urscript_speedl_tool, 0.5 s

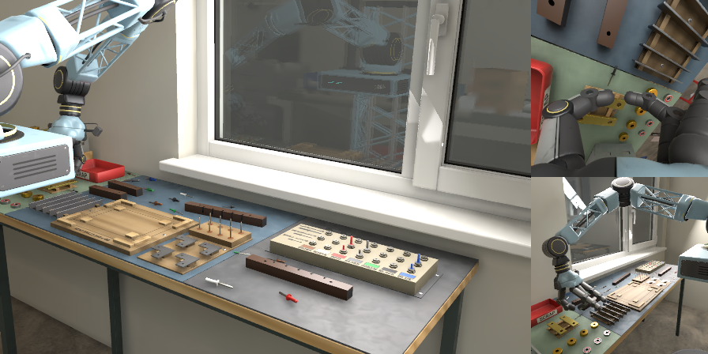R -577 458 1567, -5 97 -24, -23 -25 -94, 15, tips 0 -20 158, 30 125 157, 0 18 160, -30 124 157. Camera 509, 1 27 96, 100 -2 0

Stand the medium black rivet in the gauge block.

speedl(in_tool([0.058, -0.007, 0.054, 0.00, 0.00, 0.02]), a=5)
rq_move(229)
set_thumb([0.000, 0.000, 0.000])
set_index([0.000, 0.000, 0.000])
set_middle([0.000, 0.000, 0.000])
set_ring([0.000, 0.000, 0.000])
